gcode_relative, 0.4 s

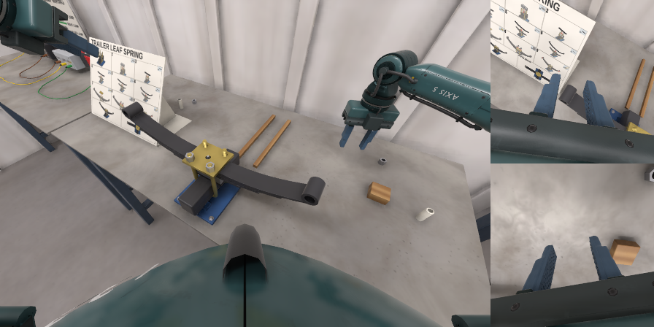R 521 -317 111, -4 2 -100, -18 -98 -1, 46. L 543 335 351, 74 -14 -66, -18 -98 0, 32. Base. Head 0 48. Camera 108 0 482, 67 0 -74, 0 -100 0

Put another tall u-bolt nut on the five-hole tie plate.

T1 G91 G1 X20.3 Y-98.7 Z-24.6 A-0.1 B-1.5 C3.6 S45.7
